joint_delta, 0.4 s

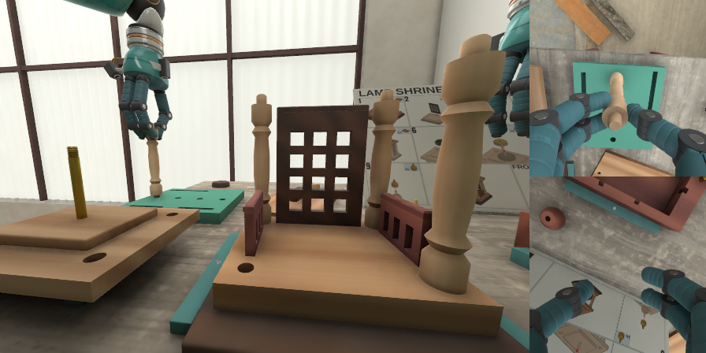R joints 130 112 -83 116 111 -99 -70, 400 -404 151, 0 0 -100, -22 98 0, 45, tips 0 -32 145, 12 30 146, -12 30 146. L joints 130 56 -80 74 -75 99 33, 599 157 154, 0 1 -100, 97 -25 0, 12, tips 0 15 144, 12 -14 146, -12 -14 146. Torso joints 356. Base. Camera 183 -13 117, 98 -14 -14, -14 -99 0

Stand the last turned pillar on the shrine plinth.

R501501501500500499500501t500500500i500500500m500500500 L567499507495539556523488t500473485i500521491m500522490
